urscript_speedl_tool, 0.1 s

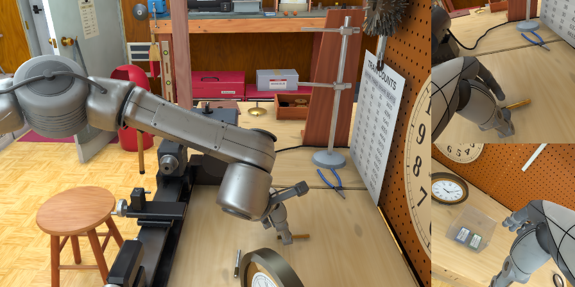R -241 164 117, 0 100 0, 99 0 -16, 104, tips 9 -10 133, 25 112 135, 7 113 135, -11 113 131. L 136 506 579, 44 90 0, 5 -2 -100, 7, tips 17 -34 122, 18 -67 123, 7 -47 80, -11 -44 71. Camera 1328, -1 45 89, 100 3 0

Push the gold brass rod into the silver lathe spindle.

speedl(in_tool([0.001, 0.000, 0.000, 0.00, 0.00, 0.00]), a=5) # right
rq_move(0) # right
set_thumb([0.000, 0.000, 0.000]) # right
set_index([0.000, 0.000, 0.000]) # right
set_middle([0.000, 0.000, 0.000]) # right
set_ring([0.000, 0.000, 0.000]) # right
speedl(in_tool([0.002, -0.010, 0.054, 0.00, 0.00, 0.00]), a=5) # left
rq_move(254) # left
set_thumb([0.000, 0.000, 0.000]) # left
set_index([0.000, 0.000, 0.000]) # left
set_middle([0.000, 0.000, 0.000]) # left
set_ring([0.000, 0.000, 0.000]) # left
